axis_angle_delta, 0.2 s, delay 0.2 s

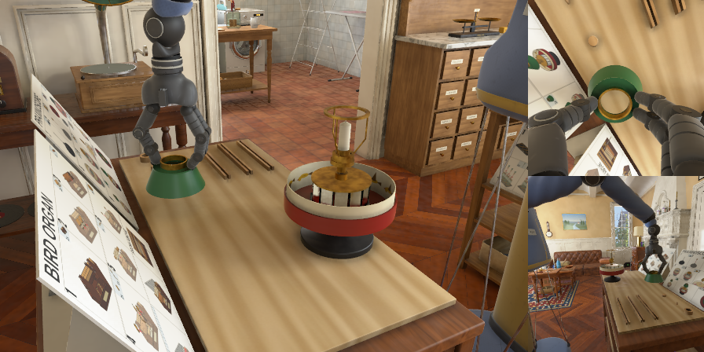R 962 -154 138, 1 0 -100, -91 41 -1, 59, tips 0 -42 177, 15 40 178, -15 40 178. Camera 1069 731 493, -30 -86 -42, -94 33 0

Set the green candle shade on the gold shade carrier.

position: -1.1 1.0 10.1; rotation: -0.33 0.94 0.08 0.3; gripper: 4.5; thumb: 0.0 1.6 -0.4; index: 0.0 -1.1 -0.2; middle: 0.0 -1.2 -0.2
